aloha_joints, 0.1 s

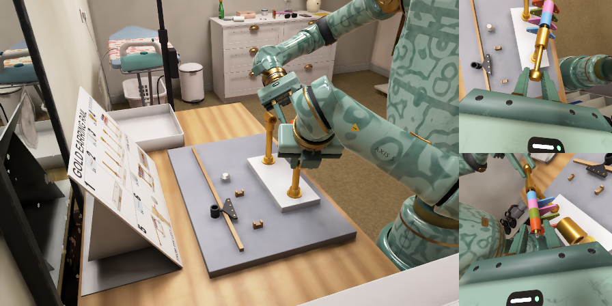R joints -4 64 -12 116 -83 70 -61, 326 -221 1016, 6 87 -49, 80 -33 -51, 31. L joints 52 14 -56 92 110 -106 -18, 402 -41 1015, -23 -52 -82, -91 41 0, 24. Torso joints 425. Base. Camera 732 465 1387, -28 -81 -51, -94 34 -2
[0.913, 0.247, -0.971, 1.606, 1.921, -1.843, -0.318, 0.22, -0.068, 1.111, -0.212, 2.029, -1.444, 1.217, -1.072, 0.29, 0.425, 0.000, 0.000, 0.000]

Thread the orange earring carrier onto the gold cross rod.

[0.912, 0.248, -0.970, 1.606, 1.923, -1.842, -0.320, 0.13, -0.140, 1.176, -0.117, 2.019, -1.365, 1.248, -1.131, 0.29, 0.425, 0.000, 0.000, 0.000]
